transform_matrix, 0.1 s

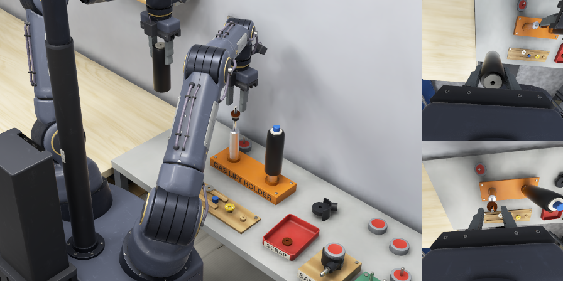R 561 70 225, 0 0 -100, 0 -100 0, 40. L 442 245 354, 0 0 -100, -1 -100 0, 50. Base. Camera -648 -991 1240, 59 56 -58, 70 -72 1
right matrix: 1.000 0.001 -0.004 0.561 0.001 -1.000 -0.002 0.070 -0.004 0.002 -1.000 0.225; gripper: 0.040
left matrix: 1.000 -0.006 0.003 0.442 -0.006 -1.000 0.000 0.245 0.003 0.000 -1.000 0.354; gripper: 0.050
base: 0.000 0.000 0.000

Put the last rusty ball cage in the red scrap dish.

right matrix: 1.000 0.001 -0.001 0.562 0.001 -1.000 -0.001 0.070 -0.001 0.001 -1.000 0.207
left matrix: 1.000 -0.006 0.002 0.443 -0.006 -1.000 0.001 0.245 0.002 -0.001 -1.000 0.354; gripper: 0.040
